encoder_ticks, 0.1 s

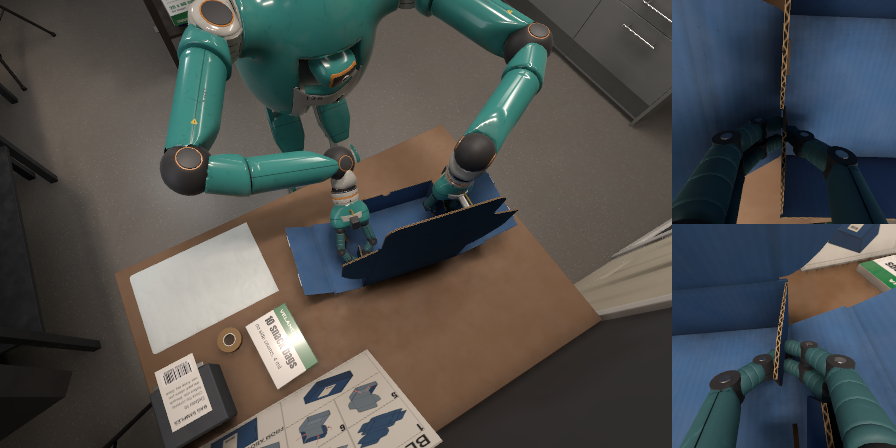R joints 101 54 -90 117 -152 82 18, 584 -125 25, 75 -10 -65, -15 -99 -1, 0, tips 0 -9 146, 12 7 146, -12 5 146. L joints 103 50 -73 88 -92 87 -37, 551 113 39, 0 0 -100, -14 -99 0, 0, tips 0 7 145, 12 -8 146, -12 -7 146. Torso joints 399. Base. Camera 782 -291 808, -36 18 -92, 42 91 1
3196,2659,1019,3380,324,2985,2256,0,0,-9,146,12,7,146,-12,5,146,3221,2617,1215,3052,1007,3036,1628,0,0,7,145,12,-8,146,-12,-7,146,399,0,0,2048

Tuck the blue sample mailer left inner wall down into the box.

3202,2678,1033,3369,387,2943,2215,0,0,6,139,12,-1,143,-12,-5,141,3216,2609,1212,3047,1001,3029,1629,0,0,-5,139,12,2,142,-12,2,142,399,0,0,2048
